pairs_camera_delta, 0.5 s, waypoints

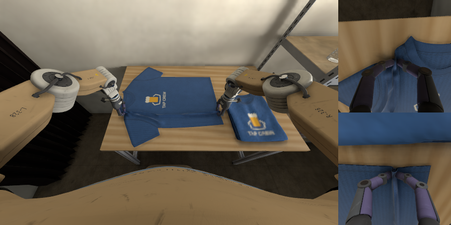R 323 -1 749, 0 53 84, -1 84 -53, 4, tips 0 -12 143, 0 9 143. L -301 -2 749, 0 53 85, 1 -85 53, 4, tips 0 13 143, 0 -8 143. Base. Head 0 57. Camera 645, 0 -54 -84

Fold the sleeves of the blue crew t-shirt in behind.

R: position x=+0 y=+2 z=+0 rotation rx=-0.2 ry=+0.0 rz=+0.0 grip=+36 thumb thumb_x=+0 thumb_y=-17 thumb_z=+4 index index_x=+0 index_y=+20 index_z=+4 | L: position x=+0 y=+1 z=+0 rotation rx=-0.2 ry=+0.0 rz=+0.1 grip=+34 thumb thumb_x=+0 thumb_y=+16 thumb_z=+4 index index_x=+0 index_y=-19 index_z=+4 | base forward=+0 left=+0 turn_left=+0.0
